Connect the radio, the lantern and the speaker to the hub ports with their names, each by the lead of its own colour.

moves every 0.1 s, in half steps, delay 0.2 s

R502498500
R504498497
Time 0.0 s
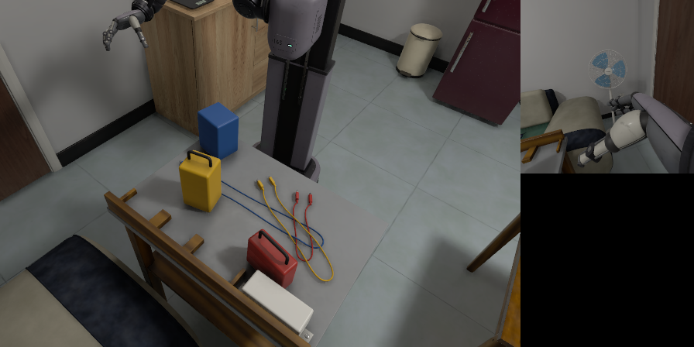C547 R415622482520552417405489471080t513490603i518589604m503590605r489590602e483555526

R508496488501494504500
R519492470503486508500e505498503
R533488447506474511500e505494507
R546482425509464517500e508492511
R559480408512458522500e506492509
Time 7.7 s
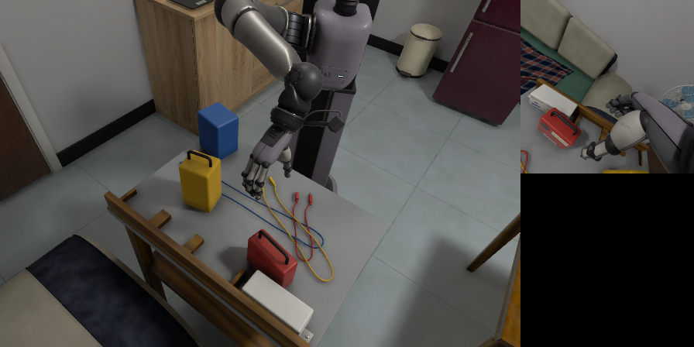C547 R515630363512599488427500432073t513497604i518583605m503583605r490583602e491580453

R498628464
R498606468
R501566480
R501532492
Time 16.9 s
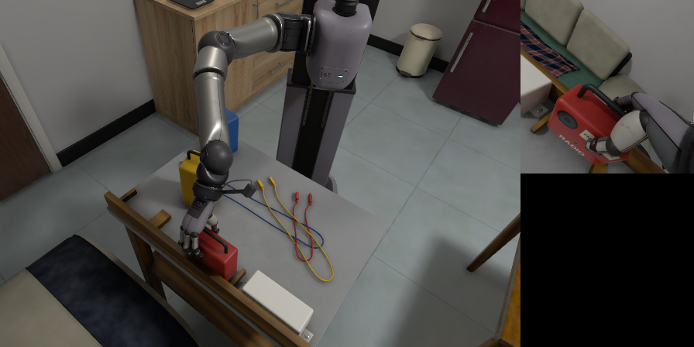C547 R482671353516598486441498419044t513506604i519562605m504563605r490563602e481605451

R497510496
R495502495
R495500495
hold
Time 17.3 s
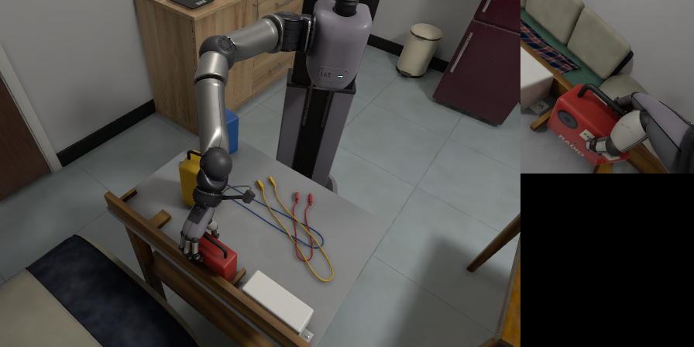C547 R481675353516598486441498419044t513506604i518562605m503562605r490563602e482607449

hold
Rt504543488i499479493m500490497
hold
hold
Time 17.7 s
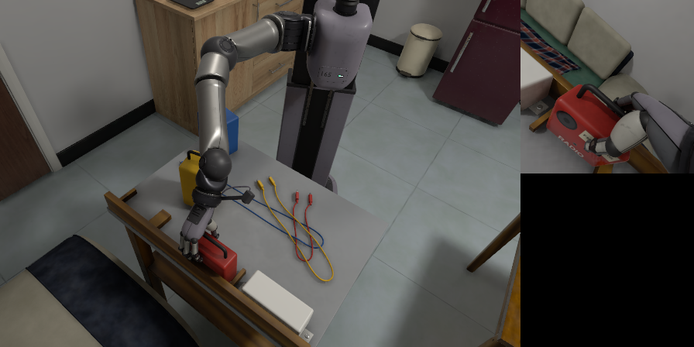C547 R481675353516598486441498419044t513505604i518561605m503561605r490561602e483608449

R497502496500500502500t501523498i499489498m500495499r500497499
Rt501500500i501500500m501500500r501500500
Rt500499500i500502500m500502500r500502500
Rt500499500i500503500m500503500r500503500
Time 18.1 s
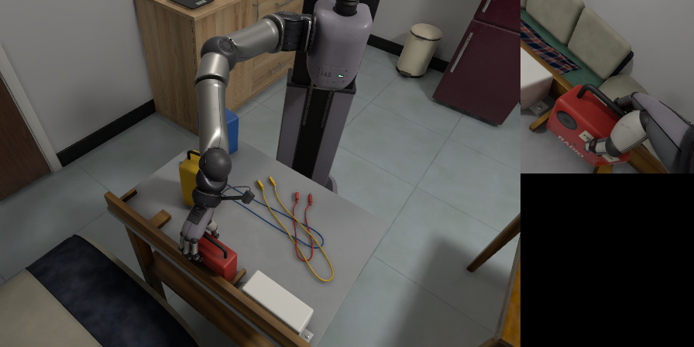C547 R481675353516598486442498419045t513504604i517561605m503561605r490561602e483608449

R500502500t500499500i500504500m500504500r500505500
Rt500497499i500510500m500510500r500510500
Rt499491499i500517500m500517500r500516500
Rt499491499i500516500m500516500r500515500
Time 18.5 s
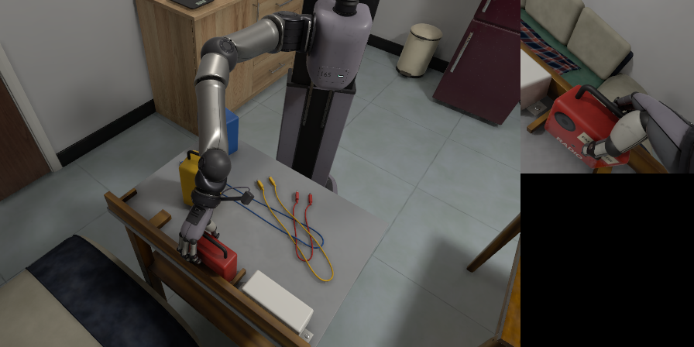C547 R481675352516598486442498419053t514499604i518565605m503565605r490566602e483608449

Rt499495500r500510500
Rt500501501
Rt500503501
Rt500504501
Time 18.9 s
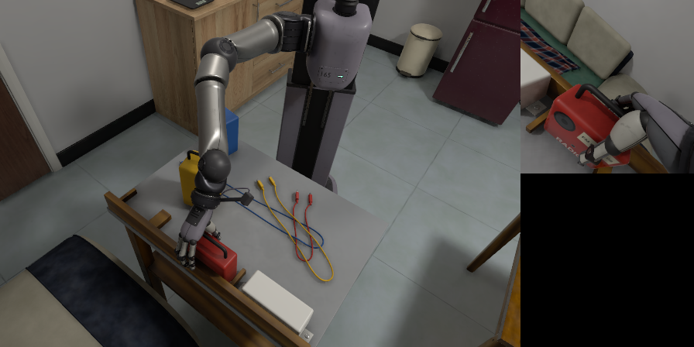C547 R481676352516598486441498419079t513490603i518582605m503582606r490582602e483608449

Rt500504501
Rt500503501
Rt500503501
hold
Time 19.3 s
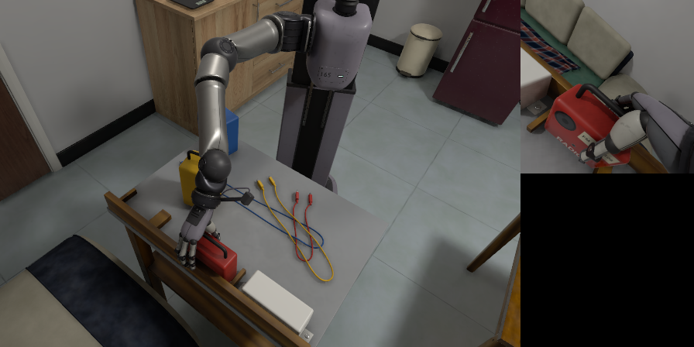C547 R481675352516598486442498419077t513493604i518583605m503583606r490583603e483608449

R500490500
R496478503t500504501
R495458505
R491440508
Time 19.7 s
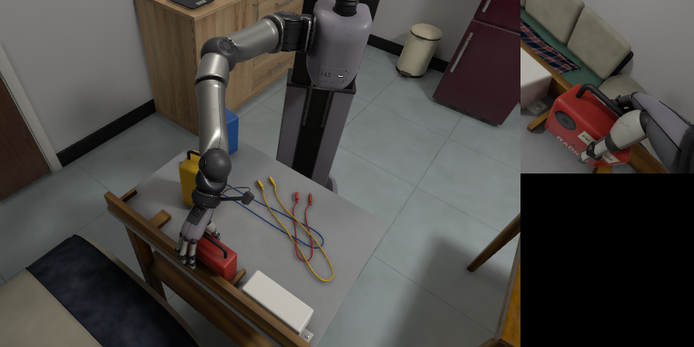C547 R481675352516598486442498419077t512493604i518583605m503583606r490583603e483608449

R492422510
R492412512t500501500
R494408511
R495414509
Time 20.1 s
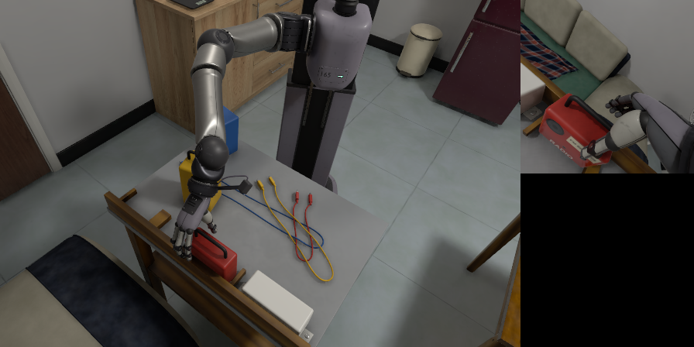C547 R479665353515598486442498419074t513496605i518583605m503583606r490583603e481604451

R497432507
Rt500499500
R500482502
hold
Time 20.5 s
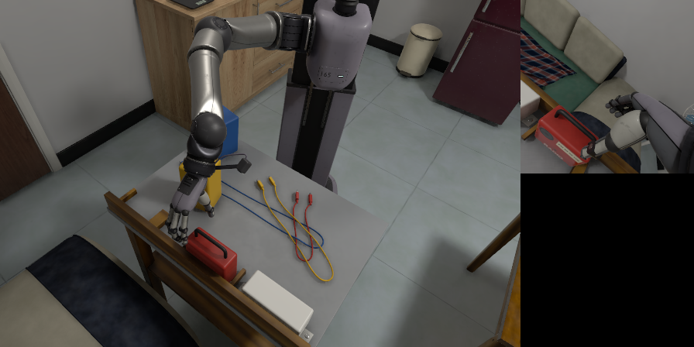C547 R478652355516598486441498419073t513497605i518583605m503583606r490583603e479598454

hold
hold
hold
Rt500497499i500505498m500502499
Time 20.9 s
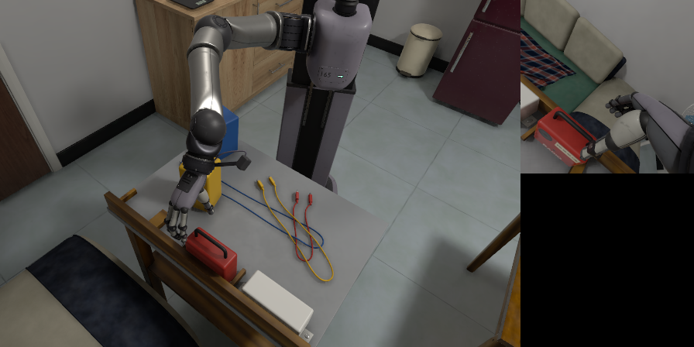C547 R478651355516598486442498419074t513496605i518583605m503583606r490583603e479597455

Rt500488496i500514494m500509497r500506498
Rt500479490i500519490m500517493r500514494
Rt500478486i500521487m500519490r500523489
Rt498485489i500515490m500518489
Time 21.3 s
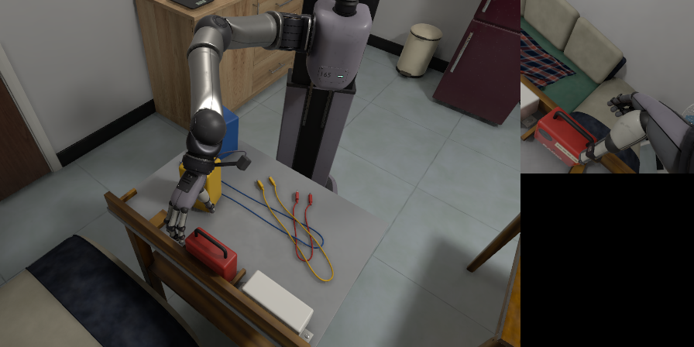C547 R478651355516598486442498419080t512489603i518592602m503589604r490586601e479597455

Rt500493494m500512492r500511493
Rt501497497r500507495
hold
B500500499
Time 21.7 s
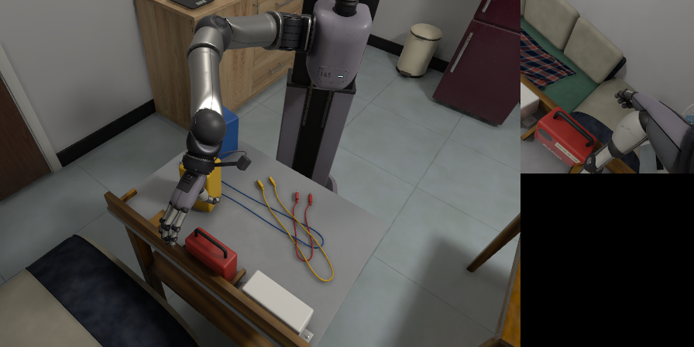C547 R478651355516598486442498419080t512470591i518610590m503609592r490608591e479597455

Rt500500499 B498497490
Rr500500499 B495492473
B491487455
B488483443
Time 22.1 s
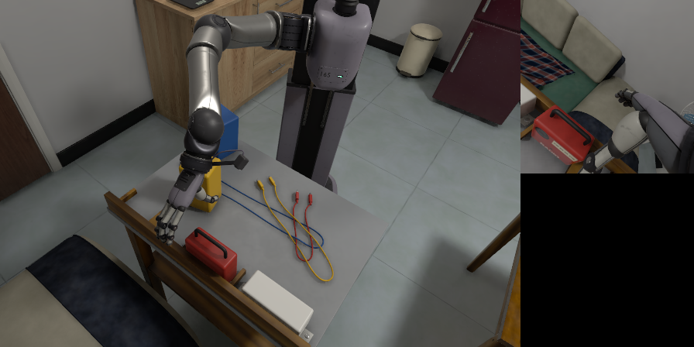C547 R475651356515598486440498420080t513469589i518610590m503611591r490611588e478597456

B487482437
B488482439
B490485448
B493489463
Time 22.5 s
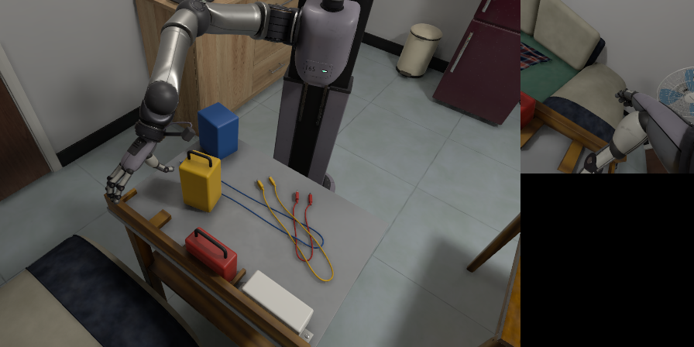C547 R443651381513598484428498431080t513469589i518610590m503611591r490611587e464597476

B497495482
hold
hold
hold
